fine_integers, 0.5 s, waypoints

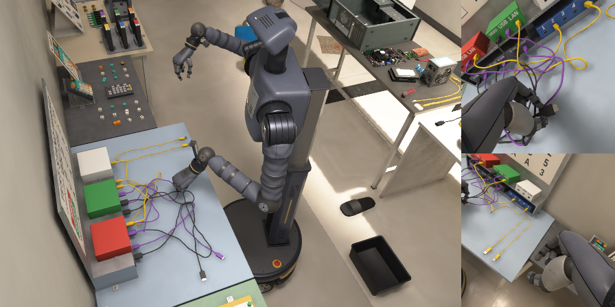R 366 -397 289, -7 18 -98, 90 43 1, 12, tips 15 27 125, 15 66 126, 6 43 74, -10 40 66, -21 39 59. L 408 83 51, 3 -7 -100, -94 -34 0, 6, tips 15 -31 125, 18 -60 127, 7 -45 63, -10 -43 56, -22 -42 51. Base. Camera 391 1131 1423, -12 -66 -74, -99 12 5
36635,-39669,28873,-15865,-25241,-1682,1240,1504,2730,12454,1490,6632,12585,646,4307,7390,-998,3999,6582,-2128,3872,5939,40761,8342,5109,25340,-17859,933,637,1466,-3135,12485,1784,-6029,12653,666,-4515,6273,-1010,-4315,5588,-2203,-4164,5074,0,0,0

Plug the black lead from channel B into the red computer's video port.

36638,-39668,28871,-15864,-25240,-1681,1220,1519,2731,12451,1435,6673,12575,637,4361,7359,-1003,3990,6583,-2098,3875,5940,40762,8337,5121,25341,-17860,932,0,1670,-5135,11785,1932,-3981,11829,669,-4435,6324,-1022,-4338,5577,-2141,-4178,5142,11,0,-5
